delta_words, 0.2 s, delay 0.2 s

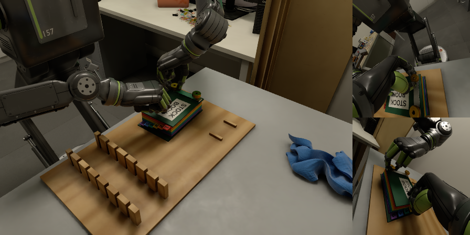R -44 453 574, 41 90 14, 85 -44 30, 0, tips 21 44 80, 17 51 125, 6 44 74, -10 40 67, -23 39 60. L -14 441 687, 0 100 0, 96 0 -28, 15, tips 11 -27 124, 25 -58 125, 9 -56 124, -10 -43 56, -22 -42 50. Base. Camera 1314, -1 64 77, 100 1 0

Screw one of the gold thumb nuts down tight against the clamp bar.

R left 1 down 8 near 2 tipleft 1t500500500i500502500m500500501r500500500l500500500 L right 1 away 1 cw 9 close 15t504466487i497515494m495516491r500500500l500500500 B500500500
